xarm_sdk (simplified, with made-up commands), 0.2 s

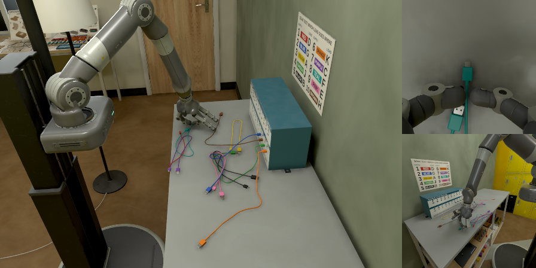R 470 400 14, 11 23 -97, 95 -30 4, 4, tips 0 -16 156, 30 123 158, 0 11 158, -30 122 159. Base. Camera 510 -1015 893, 0 83 -55, 100 -4 -5
arm.set_servo_cartesian([470.2, 400.0, 13.9, 177.9, -14.8, 73.2])
arm.set_gripper_position(20)
arm.move_thumb(0.0, -15.6, 156.5)
arm.move_index(30.3, 122.8, 158.3)
arm.move_middle(0.0, 11.2, 157.9)
arm.move_ring(-30.3, 122.1, 158.8)
base.move(0.0, 0.0, 0.0)

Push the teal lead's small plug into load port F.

arm.set_servo_cartesian([470.9, 402.4, 5.5, 177.4, -14.8, 73.4])
arm.set_gripper_position(36)
arm.move_thumb(0.0, -16.5, 158.2)
arm.move_index(30.3, 124.9, 157.0)
arm.move_middle(0.0, 14.0, 160.2)
arm.move_ring(-30.3, 124.4, 156.5)
